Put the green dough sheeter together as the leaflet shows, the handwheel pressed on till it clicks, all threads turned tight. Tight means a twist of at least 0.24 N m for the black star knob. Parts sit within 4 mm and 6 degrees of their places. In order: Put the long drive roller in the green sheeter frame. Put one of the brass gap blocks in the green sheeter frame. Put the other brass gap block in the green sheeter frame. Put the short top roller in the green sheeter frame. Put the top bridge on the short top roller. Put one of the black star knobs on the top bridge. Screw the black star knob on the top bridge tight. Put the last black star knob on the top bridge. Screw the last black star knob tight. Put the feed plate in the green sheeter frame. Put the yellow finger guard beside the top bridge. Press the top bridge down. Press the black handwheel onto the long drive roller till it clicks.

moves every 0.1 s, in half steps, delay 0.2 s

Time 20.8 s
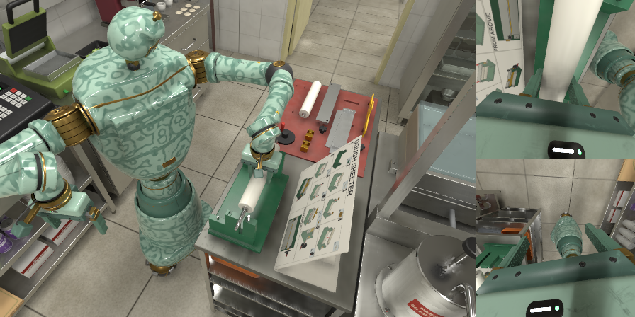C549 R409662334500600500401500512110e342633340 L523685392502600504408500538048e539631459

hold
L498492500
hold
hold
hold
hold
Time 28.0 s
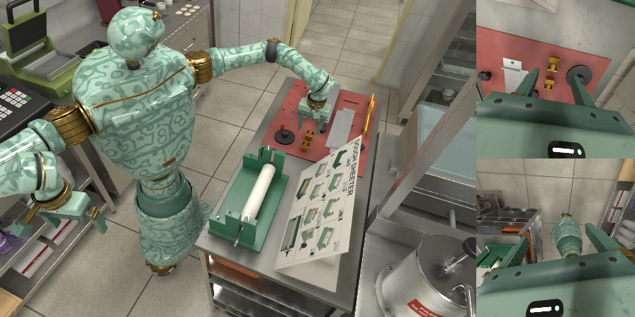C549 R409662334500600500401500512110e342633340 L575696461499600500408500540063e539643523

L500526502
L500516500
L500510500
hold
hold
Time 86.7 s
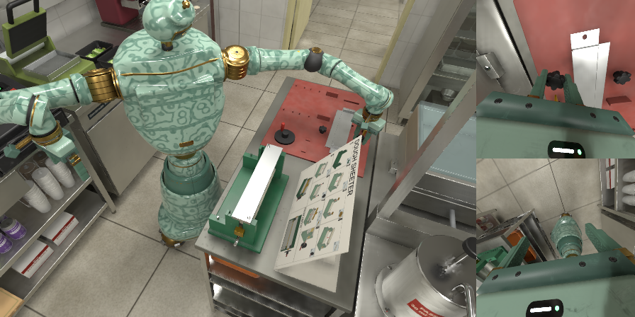C549 R385662380500600500414500551110e326633412 L631709462500600499432501573032e579646513

L406454465499470503500
L403456460499468503500
L406460458499466503500
L407462452499466503500
L406462448501464502500
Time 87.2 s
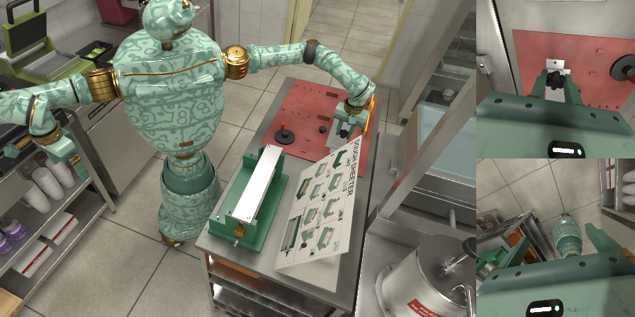C549 R385662380500600500414500551110e326633412 L608695454501600499416501554032e577643520

L407464445501464502500
L408464444499464503500
L410466443499464503500e509498436
L412466439499462503500e506490428
L416468436501462502500e503484418
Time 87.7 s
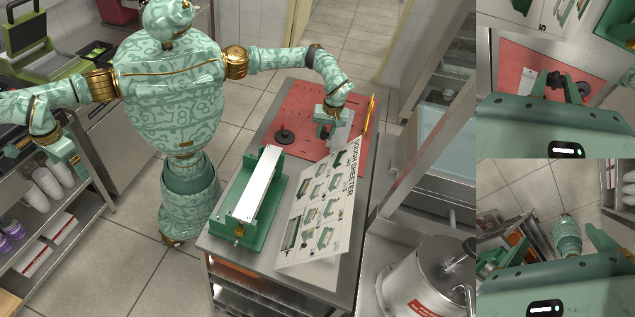C549 R385662380500600500414500551110e326633412 L582684440501600500402501521032e579643511

L416468434501462502500
L419470431498462501500
L420470429498462501500
L422470428498462501500
L425470425498464501500
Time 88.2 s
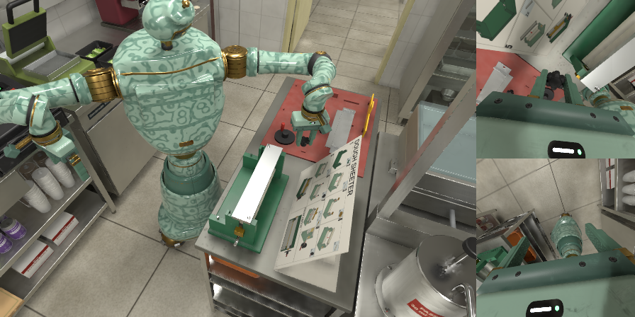C549 R385662380500600500414500551110e326632412 L560676423500600501401500486032e580639490

L427472424498464501500
L430474422498464501500
L432476418498464501500
L434478417498466501500
L436478413497466499500
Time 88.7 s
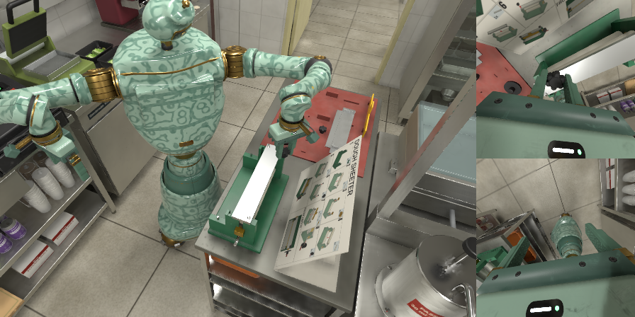C549 R385662380500600500414500551110e326632412 L540669403500600501411501454032e571630465

L439480411497468499500
L443484408498470501500
L449492407498470501500e413498426
L452498402497472499500
L460514406497474499500
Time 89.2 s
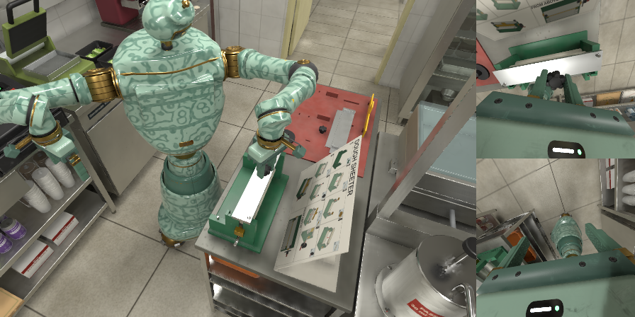C549 R385662380500600500414500551110e326632412 L524664380500600502429501430032e553622444

L469528415497478499500
L482544445497484499500
L493550471497490499500
L502542489497494499500
L503530498
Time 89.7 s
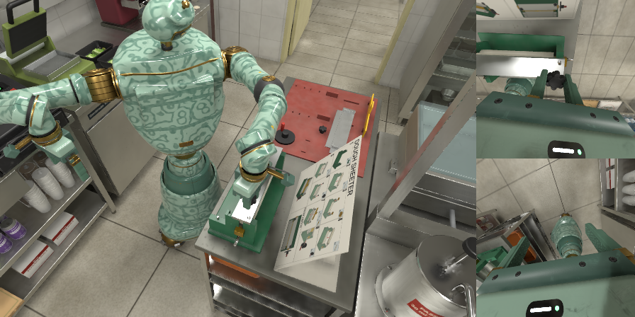C549 R385662380500600500414500551110e326633412 L514668358499600502446501416032e527626427

L501518502
L501510502
hold
hold
hold
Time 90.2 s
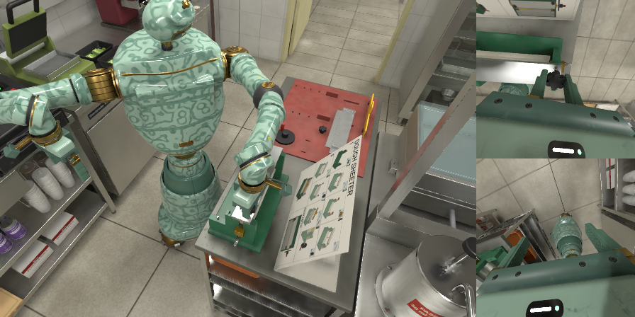C549 R385662380500600500414500551110e326633412 L514676356500600501448500415032e528630426

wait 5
L499502503
L501506502
L501510502
L500510500
L500512500
